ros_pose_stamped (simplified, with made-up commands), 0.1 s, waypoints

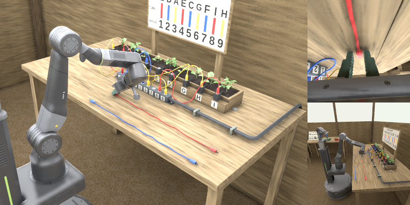R 501 48 18, 1 71 -71, -100 2 0, 20. Base. Camera -504 -1163 866, 63 59 -50, 70 -71 4
pose: {position: {x: 0.5009, y: 0.0483, z: 0.0183}, orientation: {x: -0.648, y: 0.659, z: 0.268, w: 0.272}}
gripper: {position: 0.0199}
base: {forward: 0.0000, left: 0.0000, turn_left: 0.000}

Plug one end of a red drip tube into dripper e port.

pose: {position: {x: 0.5013, y: 0.0486, z: 0.0184}, orientation: {x: -0.648, y: 0.659, z: 0.268, w: 0.272}}
gripper: {position: 0.0000}
base: {forward: 0.0000, left: -0.0001, turn_left: 0.000}
